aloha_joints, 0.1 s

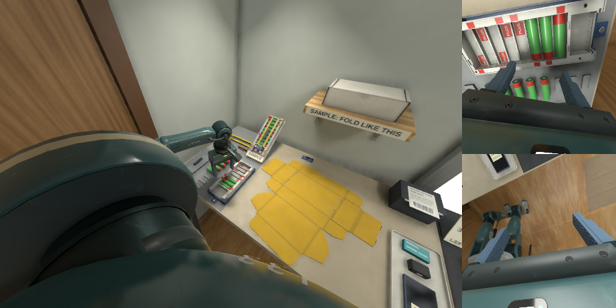R joints 30 107 -6 123 -63 102 -150, 284 -394 366, 0 0 -100, 0 -100 0, 110. L joints 10 63 -16 101 -117 90 -85, 387 432 62, 1 0 -100, -98 21 0, 76. Torso joints 443. Base. Head 47 41. Camera 87 61 577, 51 55 -66, 73 -68 0
[0.175, 1.101, -0.283, 1.761, -2.042, 1.574, -1.488, 0.69, 0.525, 1.871, -0.109, 2.145, -1.108, 1.776, -2.615, 1.00, 0.443, 0.000, 0.000, 0.000, 0.819, 0.720]

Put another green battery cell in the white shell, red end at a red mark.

[0.119, 1.089, -0.199, 1.742, -2.056, 1.589, -1.131, 0.69, 0.525, 1.871, -0.110, 2.145, -1.108, 1.776, -2.615, 1.00, 0.444, 0.000, 0.000, 0.000, 0.818, 0.720]
